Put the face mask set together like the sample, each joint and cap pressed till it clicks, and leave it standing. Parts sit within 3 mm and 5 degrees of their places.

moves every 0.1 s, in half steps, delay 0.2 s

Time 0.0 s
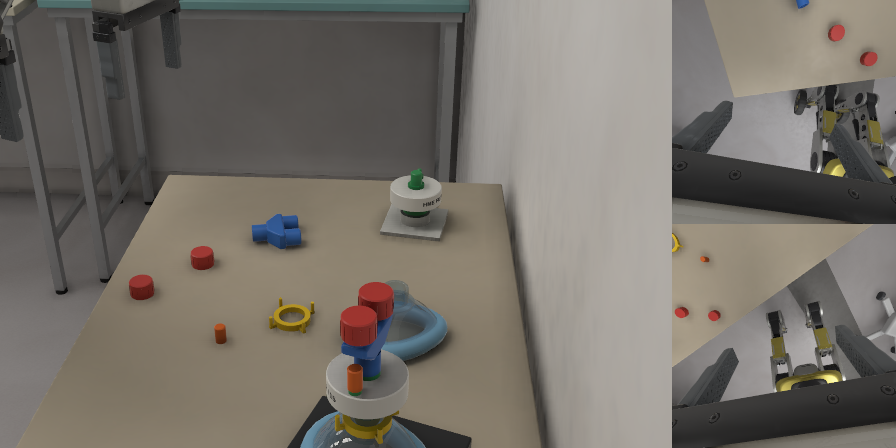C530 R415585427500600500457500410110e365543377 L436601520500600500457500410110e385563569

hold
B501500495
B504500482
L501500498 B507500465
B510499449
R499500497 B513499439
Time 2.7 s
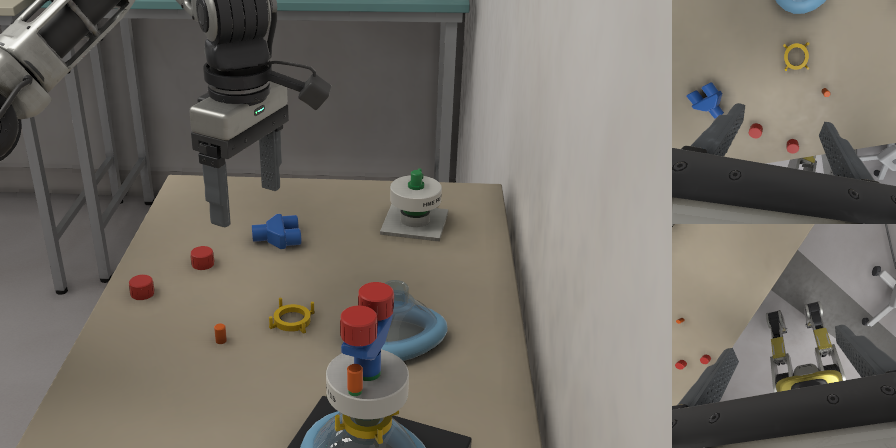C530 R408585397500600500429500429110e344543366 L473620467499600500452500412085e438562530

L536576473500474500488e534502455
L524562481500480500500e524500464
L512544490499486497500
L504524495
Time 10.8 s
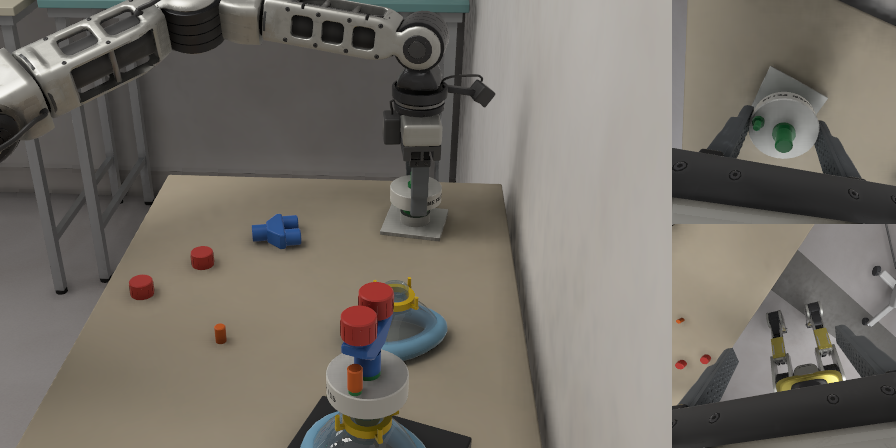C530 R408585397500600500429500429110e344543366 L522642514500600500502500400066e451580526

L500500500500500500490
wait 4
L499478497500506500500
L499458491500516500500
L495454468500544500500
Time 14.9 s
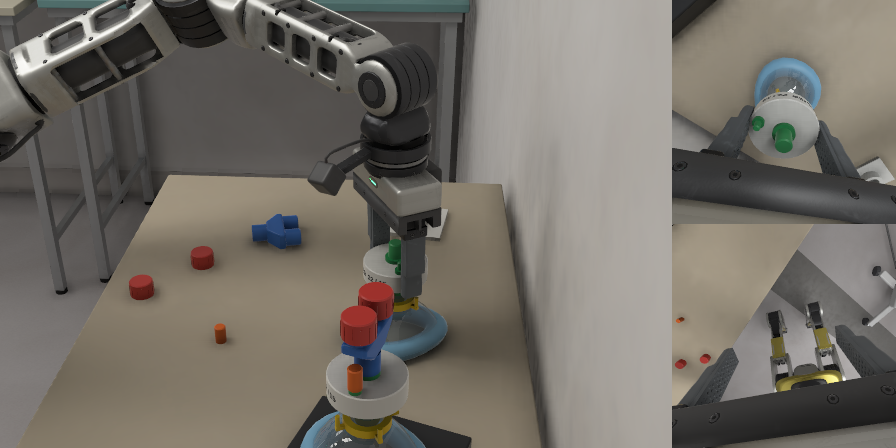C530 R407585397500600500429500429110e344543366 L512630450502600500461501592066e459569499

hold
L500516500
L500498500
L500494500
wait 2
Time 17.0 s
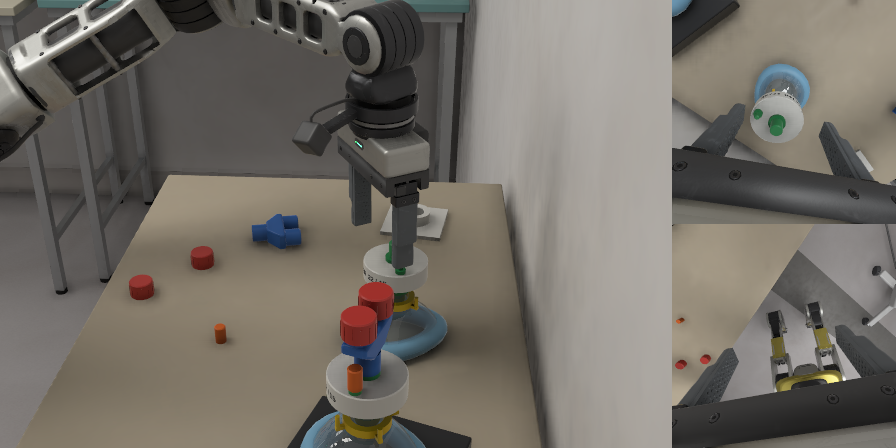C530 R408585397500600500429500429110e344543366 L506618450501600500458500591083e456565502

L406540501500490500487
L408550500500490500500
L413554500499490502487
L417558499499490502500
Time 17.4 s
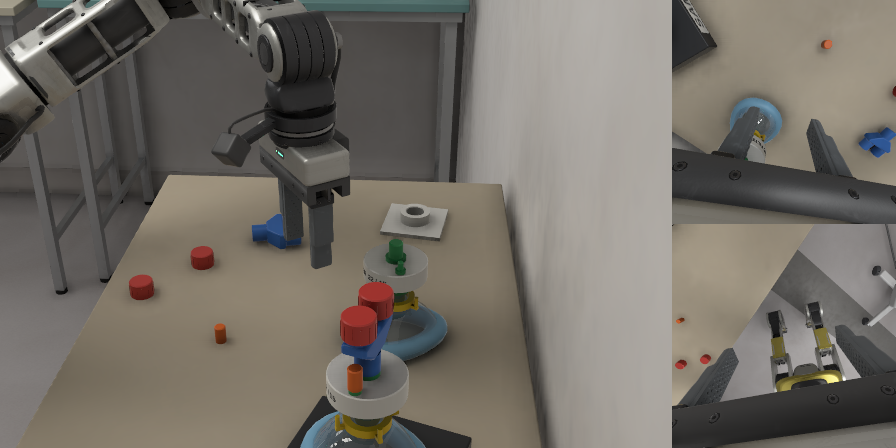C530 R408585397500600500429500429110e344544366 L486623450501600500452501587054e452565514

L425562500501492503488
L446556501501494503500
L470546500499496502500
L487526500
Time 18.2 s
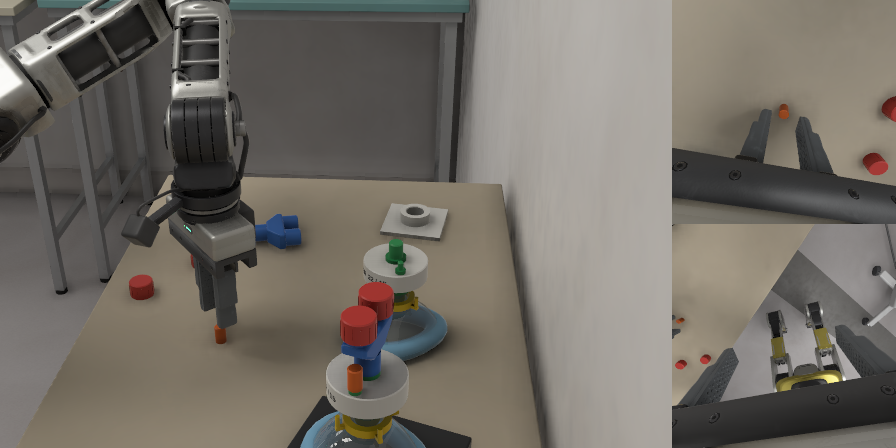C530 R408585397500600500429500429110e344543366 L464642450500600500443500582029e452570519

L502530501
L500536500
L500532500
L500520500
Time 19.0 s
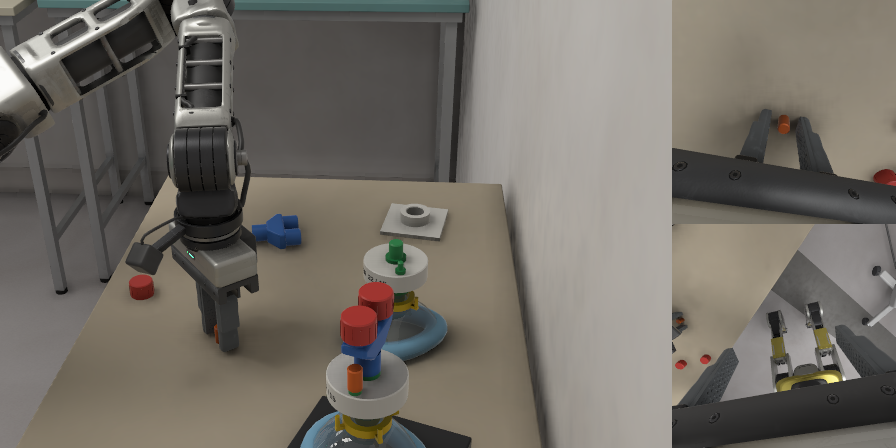C530 R408585397500600500429500429110e344543366 L464650450500600500443500582029e454572517

hold
hold
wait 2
L511470500500488500500
L524440498500472500500
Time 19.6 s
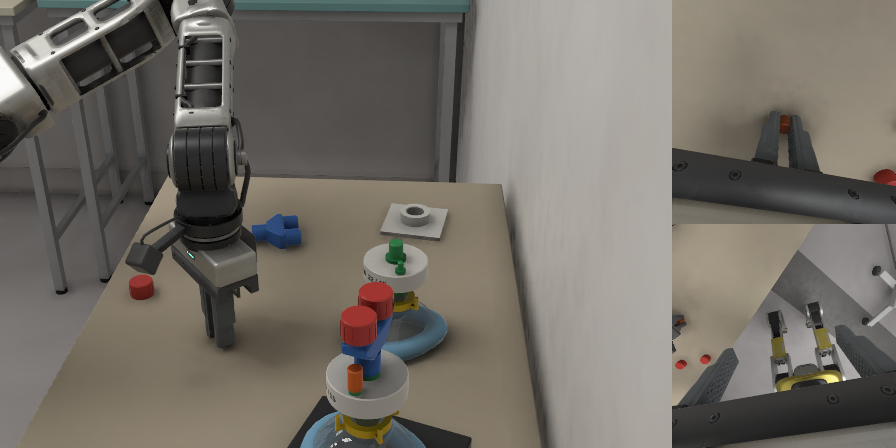C530 R408585397500600500429500429110e344543366 L464650450500600500443500582011e454572517

L545428493500458500500
L567428491500450500500
L581432489500446500500
L585438489500446500500
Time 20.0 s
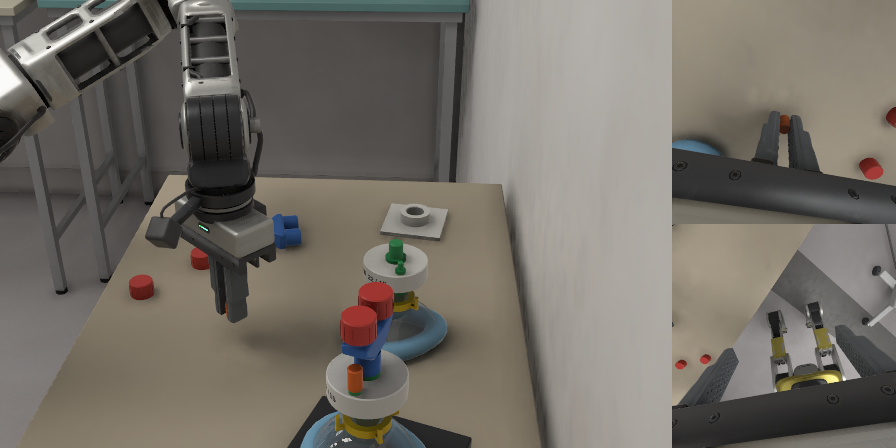C530 R408585397500600500429500429110e344543366 L469639449500600500429500570011e452569517

L588442488501446498500
L590446487501446498500
L593450485501446498500
L594456488500446500500
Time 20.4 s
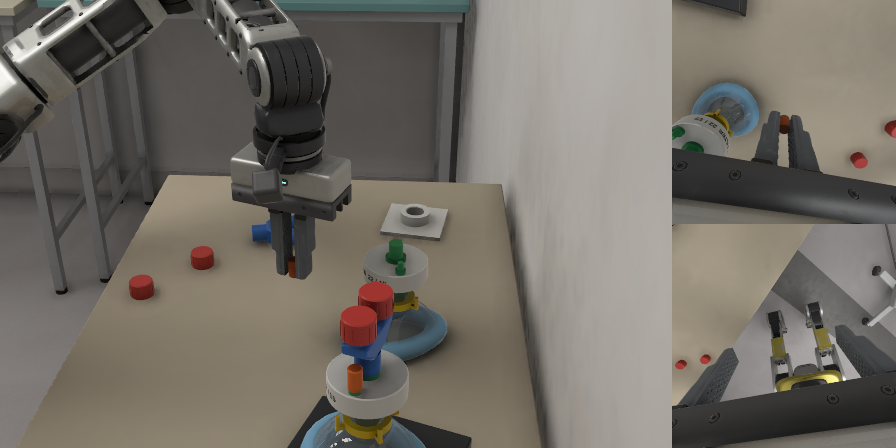C530 R408585397500600500429500429110e344543366 L488625447500600500407500536011e452562509

L585470489500452500500
L569484492499462497500
L542498496499478497500
L515508499501492498500
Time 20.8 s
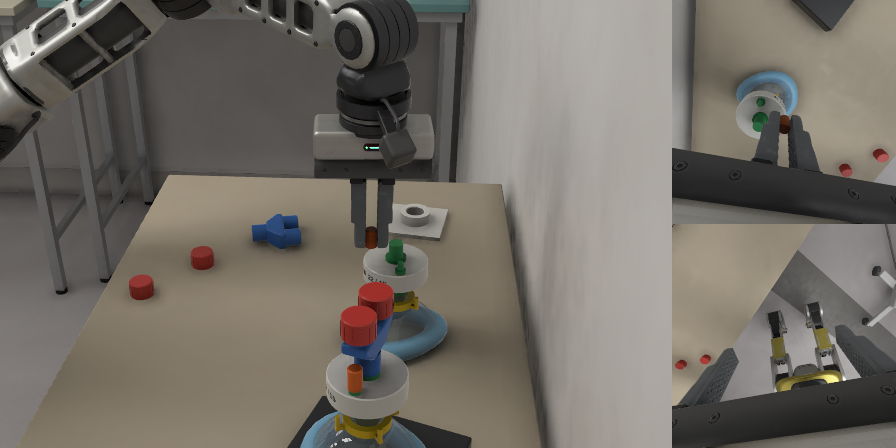C530 R408585397500600500429500429110e344543366 L507616444499600500400499497011e455560493

L504508501501498498500
L500502500
hold
hold
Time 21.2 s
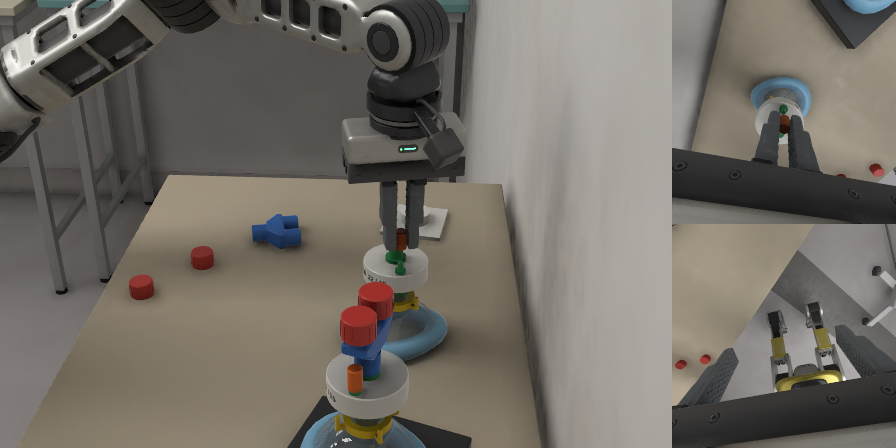C530 R408585397500600500429500429110e344543366 L513617444500600500401500487011e457562489

L500514500
L502526501
L502530501
L500524500
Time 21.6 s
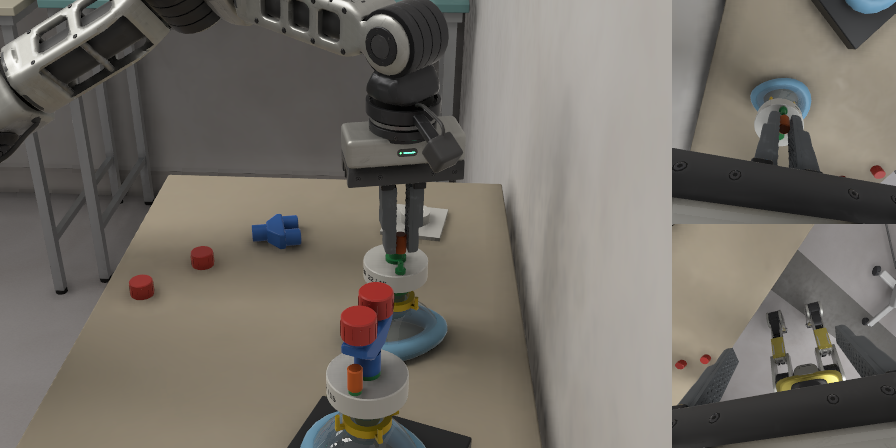C530 R408585397500600500429500429110e344543366 L513618444500600500401500487011e457562489

L500522500
L499522502
L499528504
L500536504
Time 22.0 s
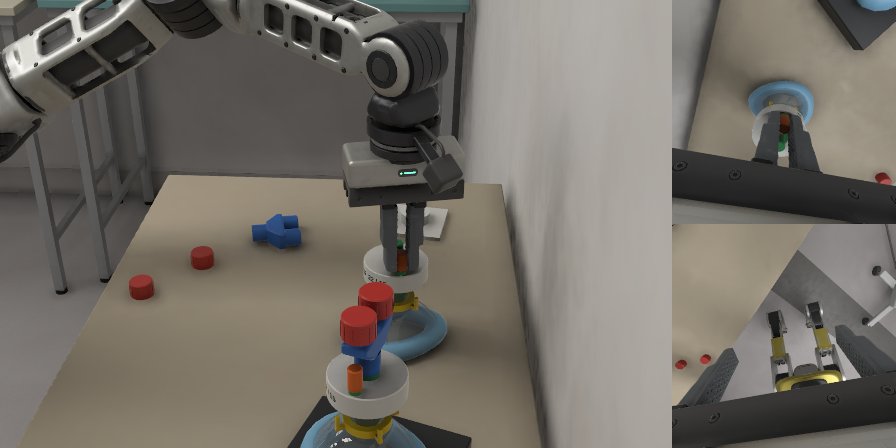C530 R408585397500600500429500429110e344543366 L513623444501600500401501486011e458563490

L500536504
hold
hold
L501514503
L500496500
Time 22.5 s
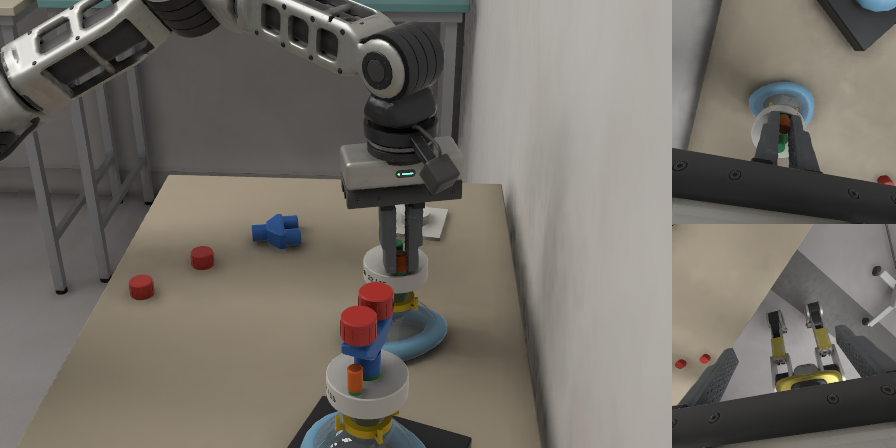C530 R407585397500600500429500429110e344543366 L513623444502600499401502486011e458564491

L500494500
hold
L500494500
hold
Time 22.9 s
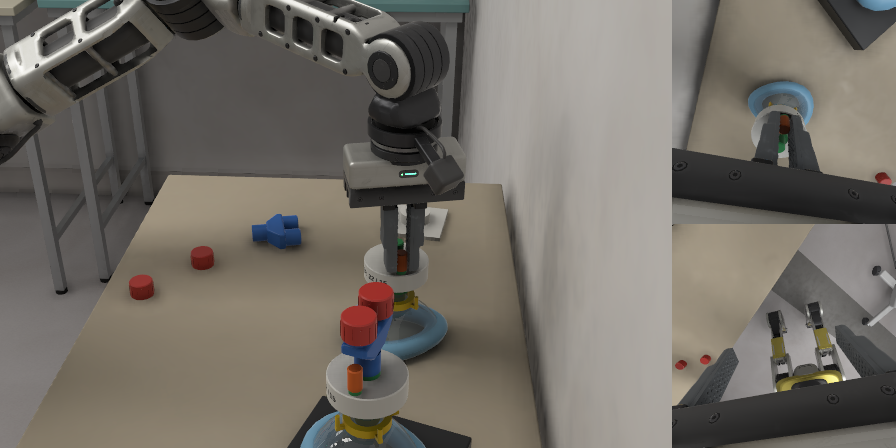C530 R408585397500600500429500429110e344544366 L513623444500600500401500486011e458564490

hold
hold
L500504500
L500508500500500500518
hold
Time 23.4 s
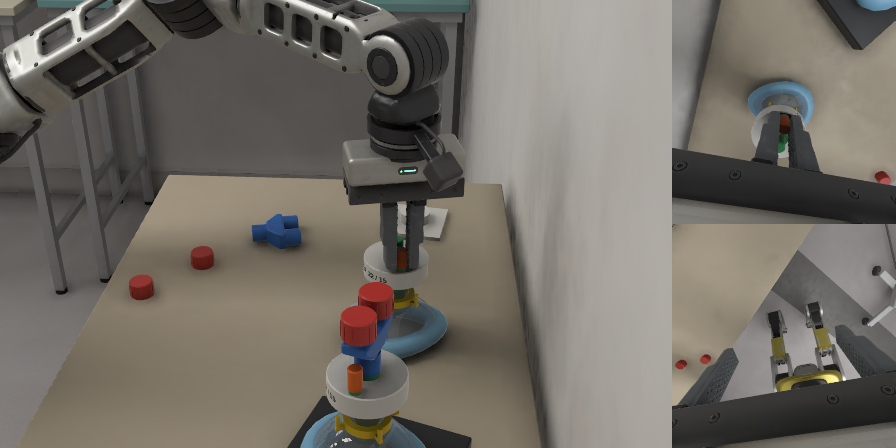C530 R408585397500600500429500429110e344543366 L513622444500600500401500487011e458563490

hold
L500502500
hold
hold
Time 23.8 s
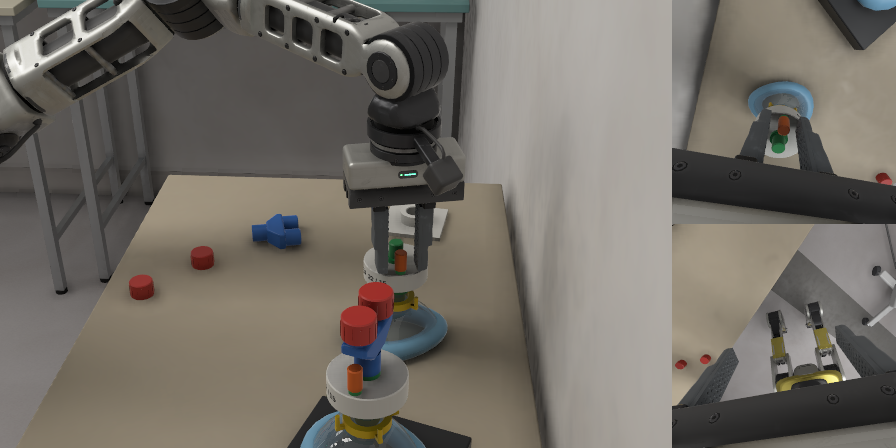C530 R408585397500600500429500429110e344543366 L513623444500600500401500487029e458564490

hold
L499470504501492503500
L494444511500482506500
L480444535500464513500
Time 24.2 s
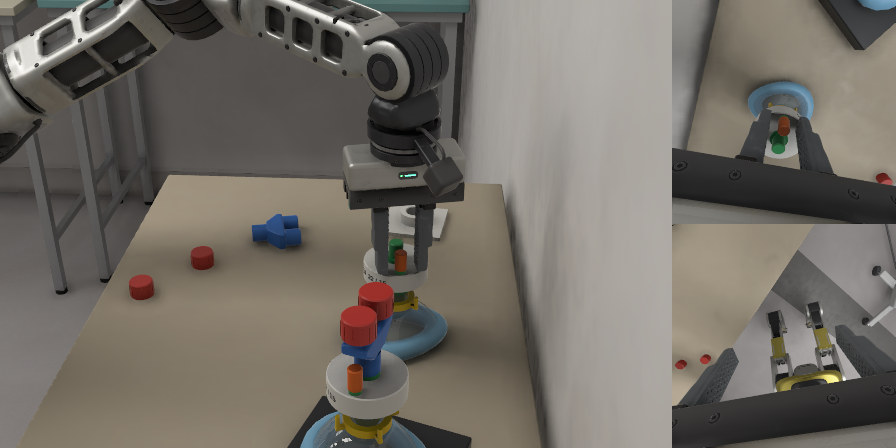C530 R408585397500600500429500429110e344543366 L513623444500600500401500487029e458564490

L467464567500450517506
L457490588502442518500e482490578
L452510595505438521510e479500586
L451524597509438522500
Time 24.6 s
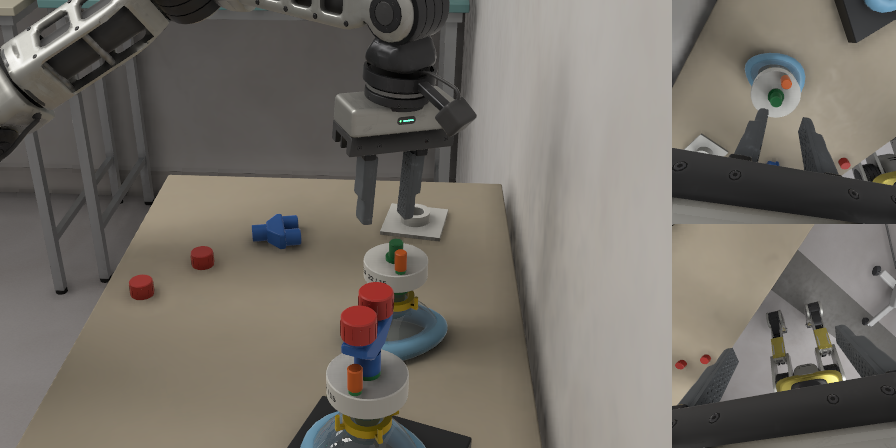C530 R408585397500600500429500429110e344543366 L508613454490600499410491457035e455561495

L454534596511438523508
L454542594512438524500
L453544593514440525509
L453546591517440523500e475536568
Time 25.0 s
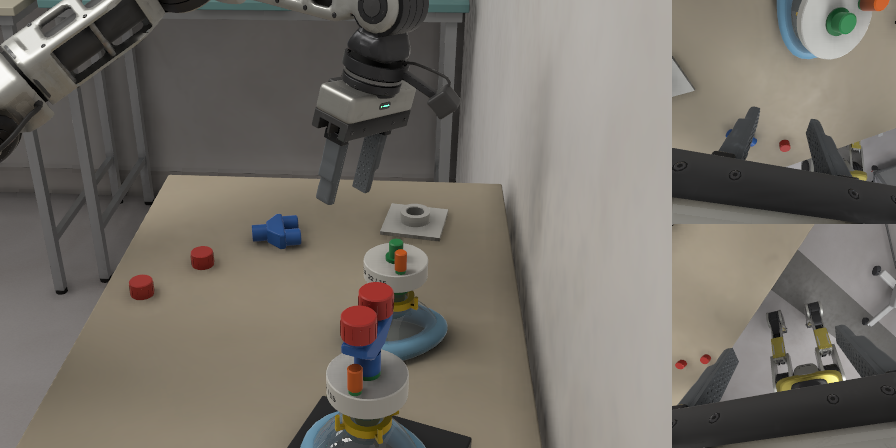C530 R408585397500600500429500429110e344543366 L497618475475597496442482420053e451563514

L454550590521442525509e472530558
L453554585523442525500e475520544
L456556580523446524508
L465552560521458518500
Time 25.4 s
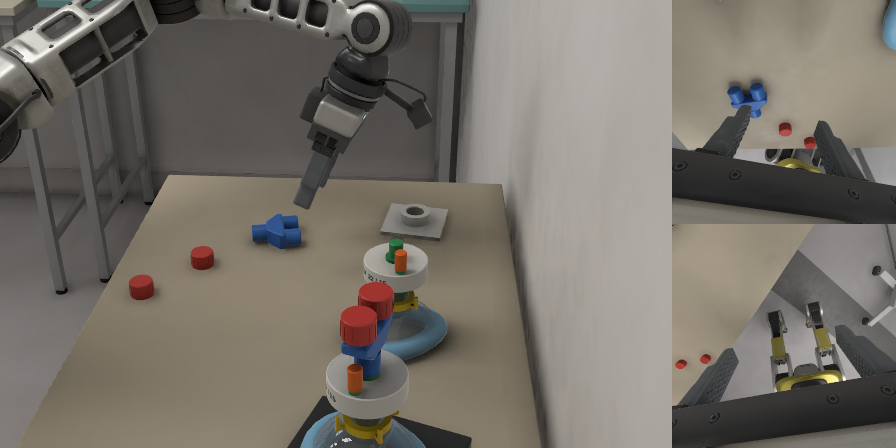C530 R408585397500600500429500429110e344543366 L486629494460591493486487402072e445572529

L475542538515472512500
L487526519508486507500
hold
hold
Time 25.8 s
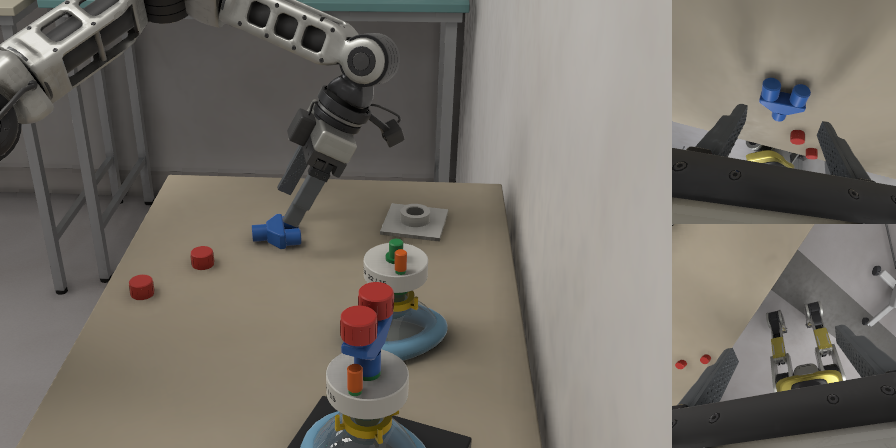C530 R408585397500600500429500429110e344543366 L479639505451587492515499401080e441573534

hold
L496518499
L492538499500502500500
L490544498
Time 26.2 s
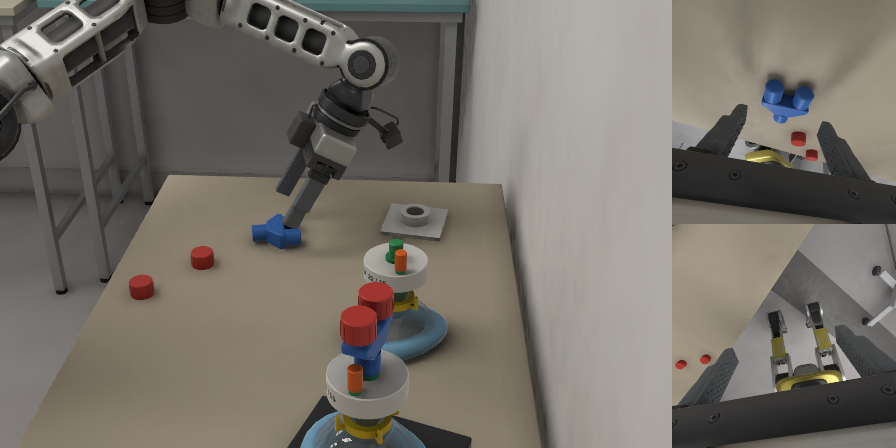C530 R408585397500600500429500429110e344543366 L479640505451587492516500401080e441573534

L490538498500502500500
L494524500
hold
hold
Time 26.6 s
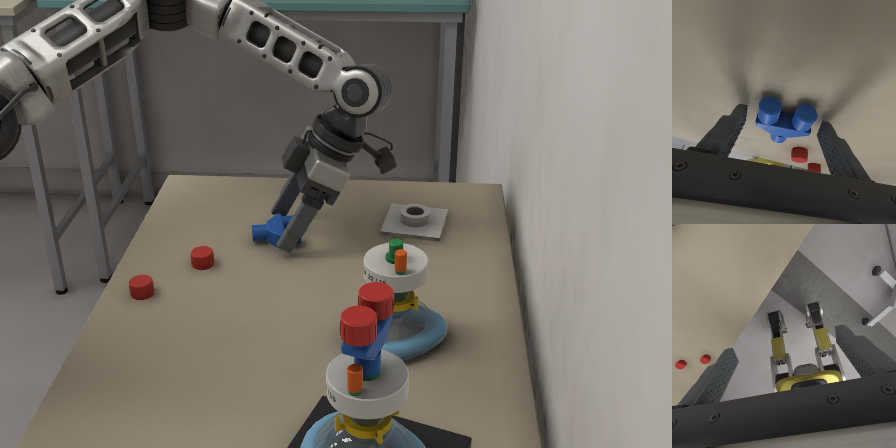C530 R408585397500600500429500429110e344543366 L477648505450586493514500401080e442575535

L500500500500500500460
L500500500500500500460
L500500500500500500460
L500500500500500500490
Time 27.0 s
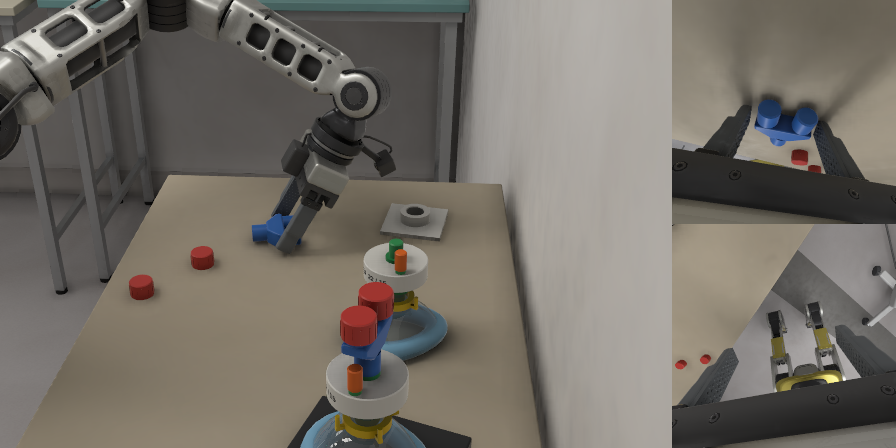C530 R408585397500600500429500429110e344543366 L477649505450586493514500401059e442576535

L500500500500500500490
L500500500500500500490
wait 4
L505480491502500490500
L515460478502500477500
L528448459504500461500
L541446443506500449500e470444493
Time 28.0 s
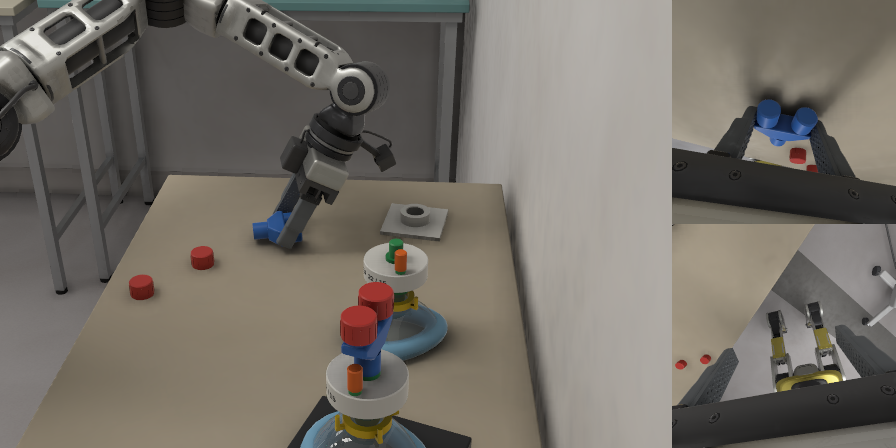C530 R408585397500600500429500429110e344543366 L477648504453588493514500401059e441574535

L546446434506500443500
L547448432506500443500
L547448430506500443500
L547448430506500443500
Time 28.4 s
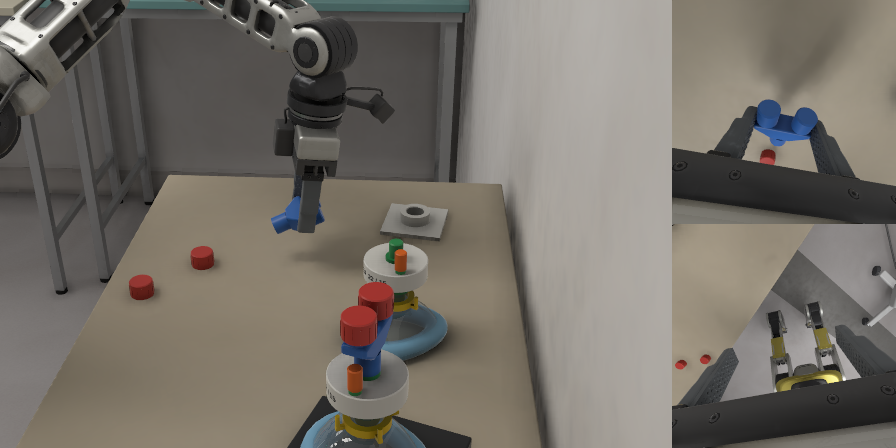C530 R408585397500600500429500429110e344543366 L487635491492600499514500401059e435563534

L547446430506500443500e487446455
L547446430506500443500e496454454
L548446428508502443500e512480462
L549446426506502443500e527500467
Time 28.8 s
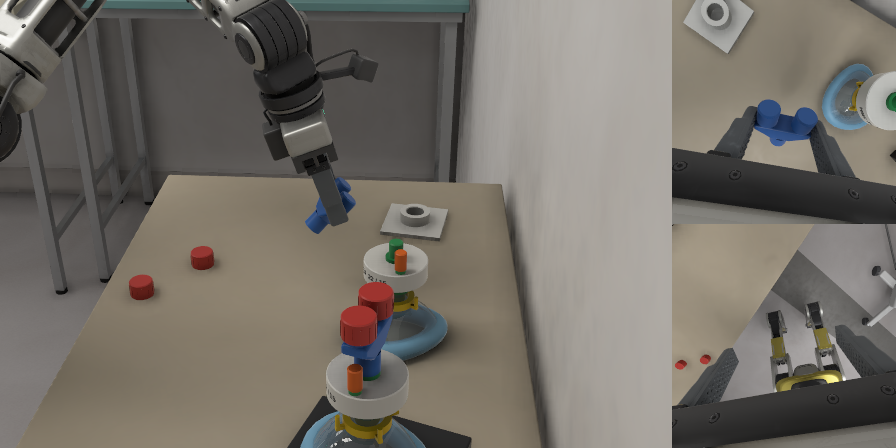C530 R408585397500600500429500429110e344543366 L496624478529596504514500401059e432552526

L547446426506500443500e531498456
L544448427506500443500e537498446
L540460434506500449500e541508447
L533476446503500458500e540518455
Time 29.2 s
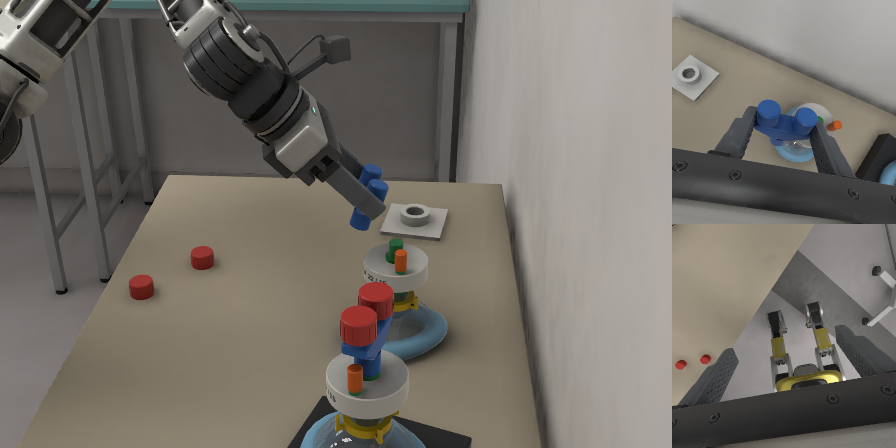C530 R408585397500600500429500429110e344543366 L508611460570570510514501401059e437549517

L520492469501500475500e528520476
L506504489e517516495
Le507510505
hold
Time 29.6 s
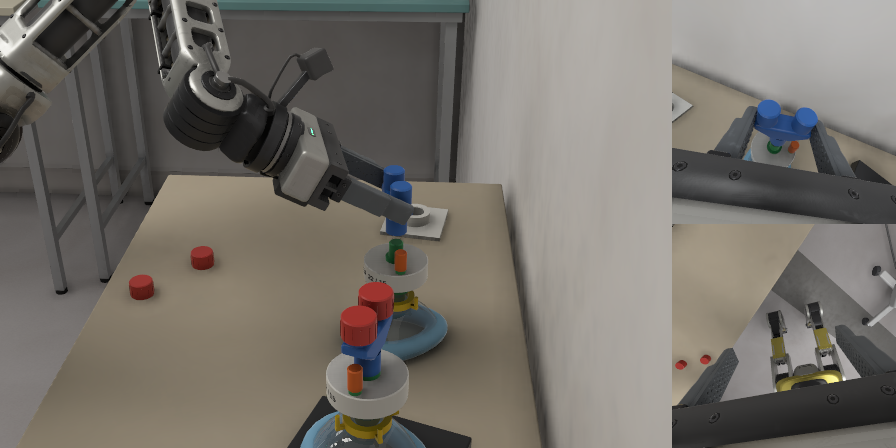C530 R408585397500600500429500429110e344543366 L513607450586550512514500401059e445552508

hold
hold
L499508502500502500500
L499518502501504498500
L499530502
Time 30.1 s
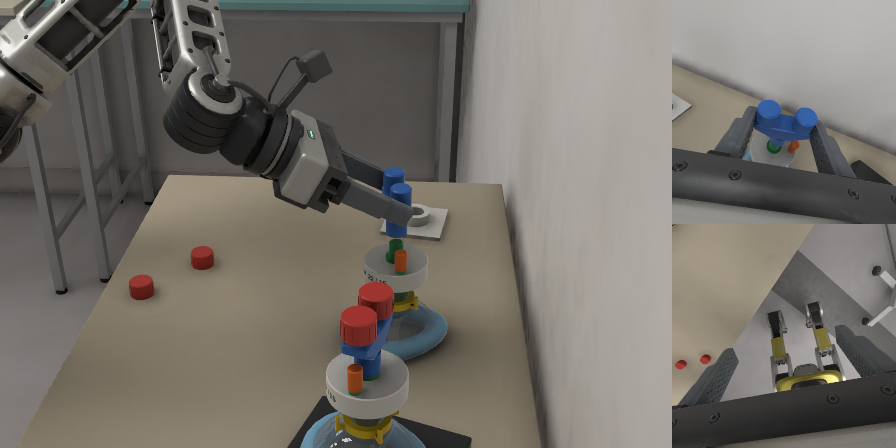C530 R408585397500600500429500429110e344544366 L513608450586550512514500401059e446553508

L502536501
L502534501501500503500
L502530501500500504500
L504534501500500506500
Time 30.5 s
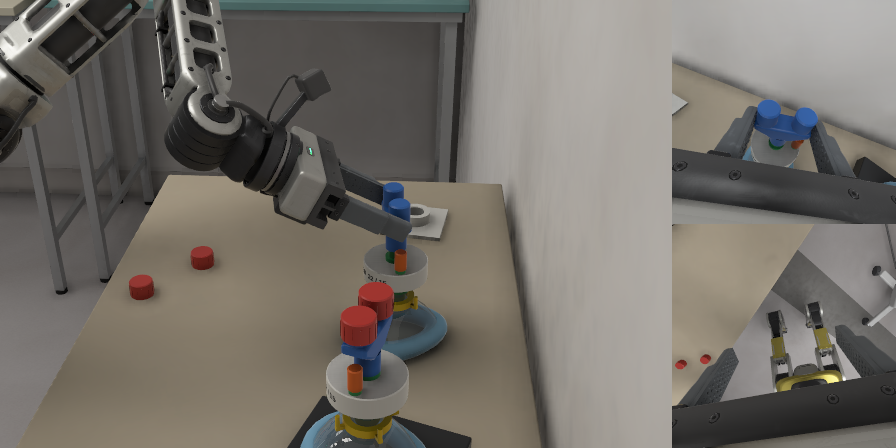C530 R408585397500600500429500429110e344544366 L513613451586549510512500401059e448555508

L504538501499500508500
L504534501
hold
hold
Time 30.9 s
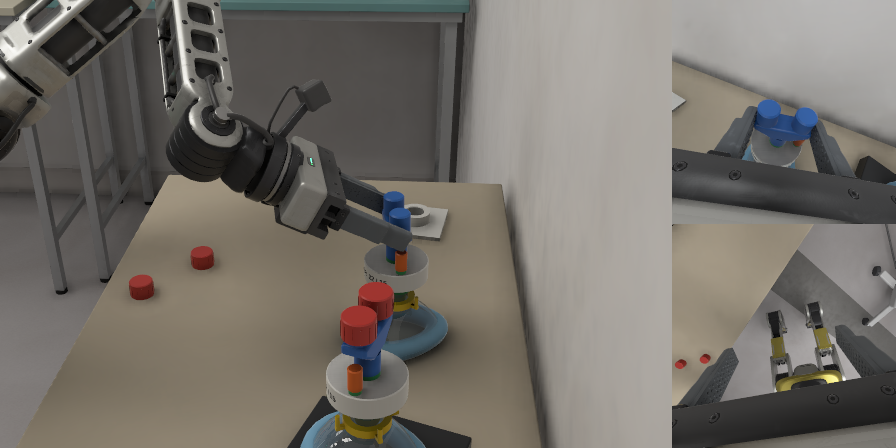C530 R407584397500600500429500429110e344543366 L513615451587549511512500401059e449556507

L501514503500500506500
L499498502499500502500
L499494502
hold
hold
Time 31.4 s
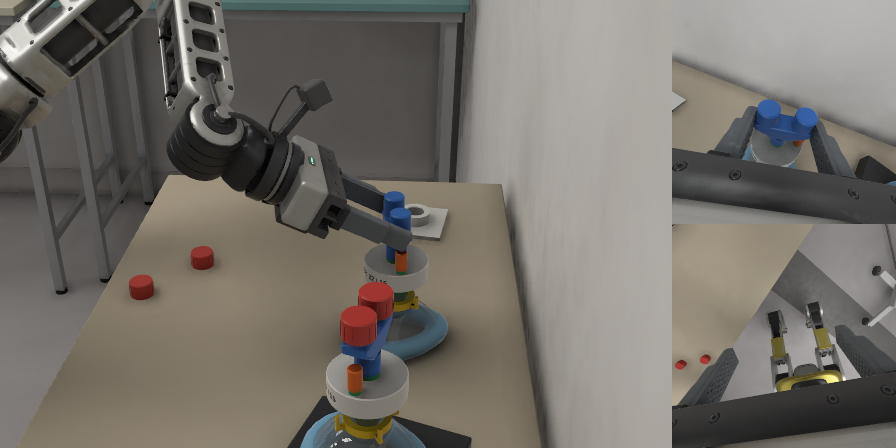C530 R408585397500600500429500429110e344544366 L513615451586550511512500401059e449556508

hold
L500500500
L500504500500500500521
hold
hold
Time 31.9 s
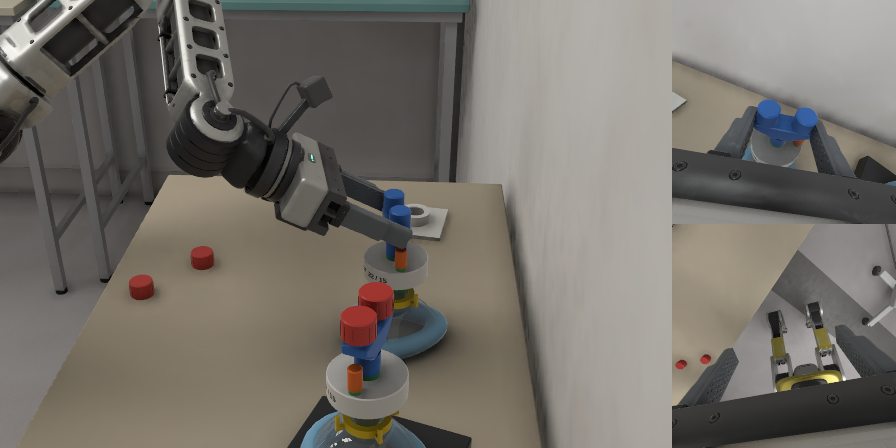C530 R408585397500600500429500429110e344544366 L513614451586550510512500401059e448556508

hold
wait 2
L481494499503502503500
L460490504509506510500
L441500521520514522500
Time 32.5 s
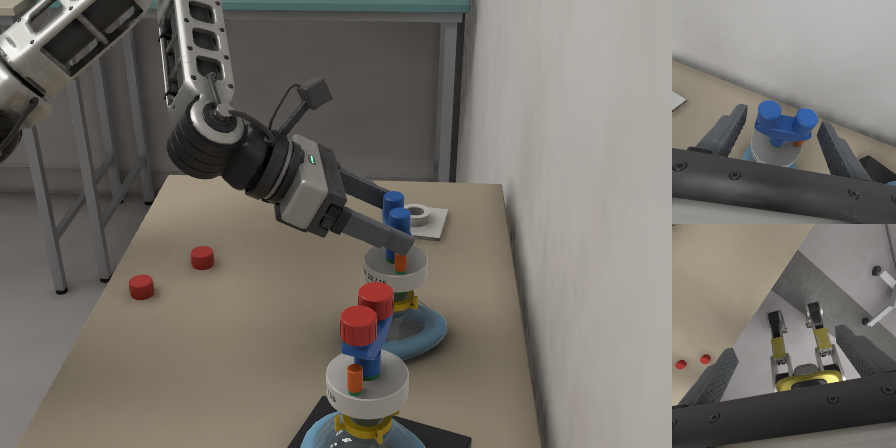C530 R408585397500600500429500429110e344544366 L513615451586550511512500401080e449556508

L429518542529524536496e466494556
L422530554535532543500
L419534557536538547494
L420540560533540549500
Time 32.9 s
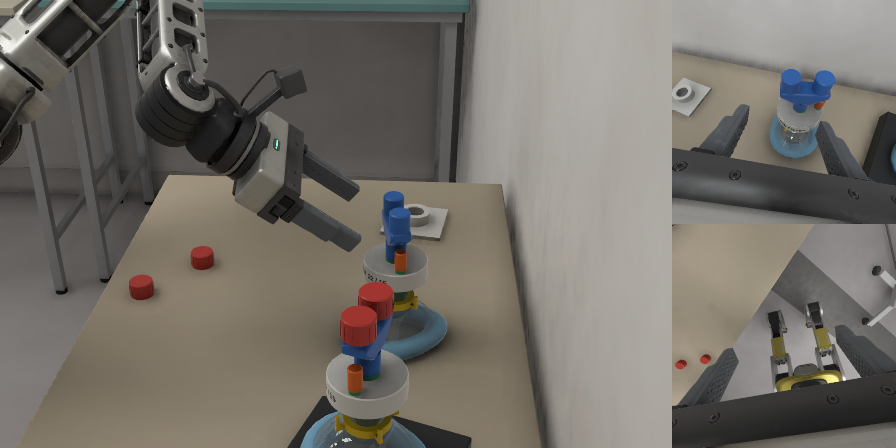C530 R408585397500600500429500429110e344543366 L499616457576565509496518402076e443554515

L419540562529544547494
L418542561526548546500e452528565
L418542561521550546494e444518554
L420542560519550547500e442510547
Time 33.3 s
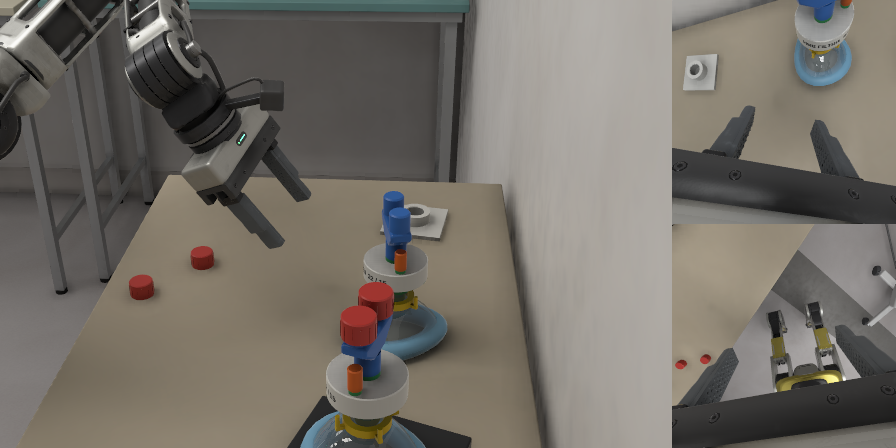C530 R408585397500600500429500429110e344543366 L481624469551586505457531415064e435560532

L420542560515552546494
L422544561509554544500
L428546556506550543494
L449544541503538533500
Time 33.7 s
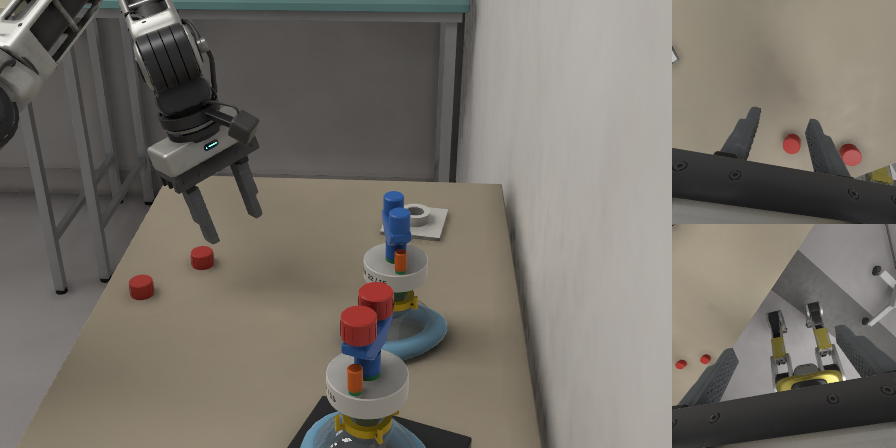C530 R408585397500600500429500429110e344543366 L464633482521598502420518443052e422563543

L470538523501526520500
L488522510501514509500
hold
L499500502
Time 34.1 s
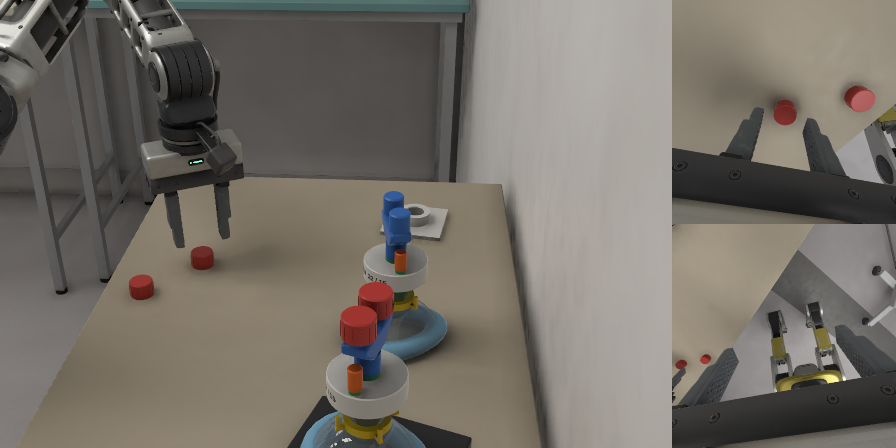C530 R408585397500600500429500429110e344543366 L454642489501600500406501466046e415566547

hold
L500502500
L500516500
L500530500
L500534500
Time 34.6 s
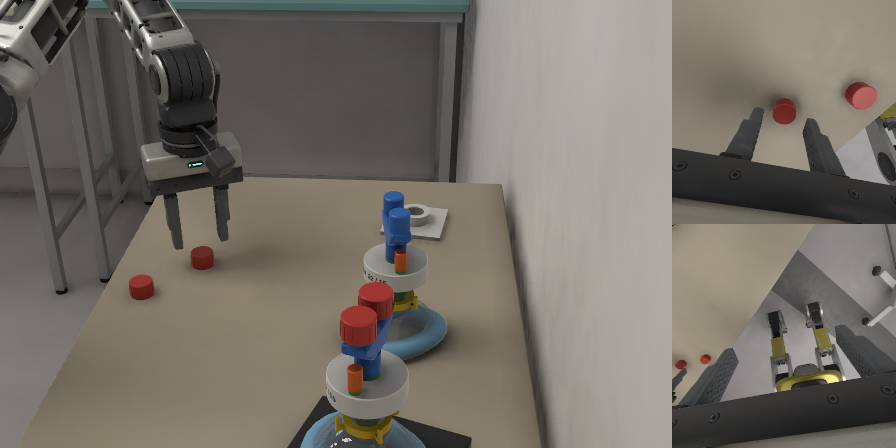C530 R408585397500600500429500429110e344543366 L454643490501600500406501467046e415566547

L500530500
L500518500
hold
hold
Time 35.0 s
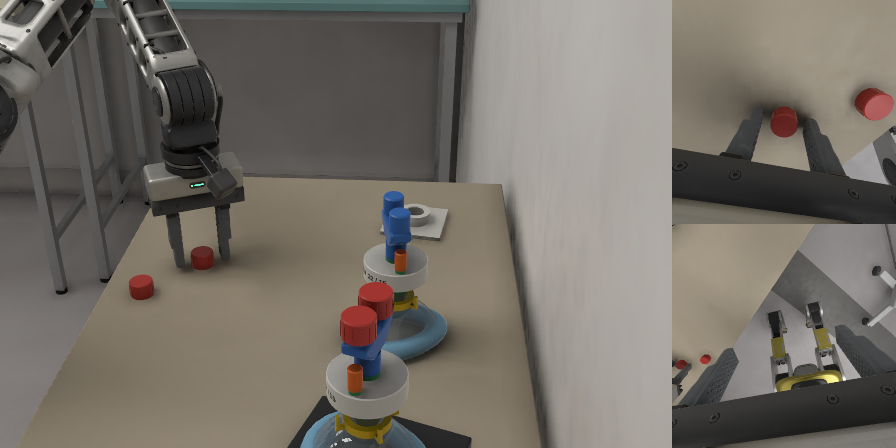C530 R408585397500600500429500429110e344543366 L453649490500600500406500467046e418567546

L500500500499500502460
L500500500499500502460
L500500500500500500460
L500500500500500500490
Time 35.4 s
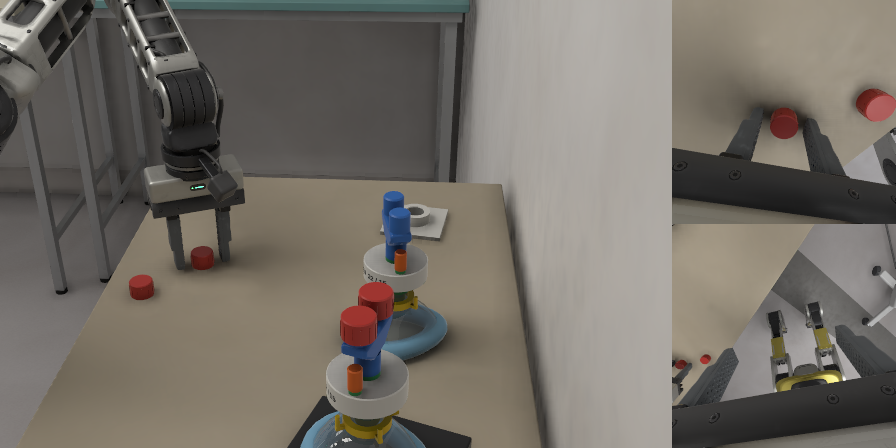C530 R408585397500600500429500429110e344543366 L453650490500600500406500467031e419567546

L500500500500500500490
L500500500500500500490
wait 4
L511472493500502500500
L522444487500504500500
L539432476500506500500
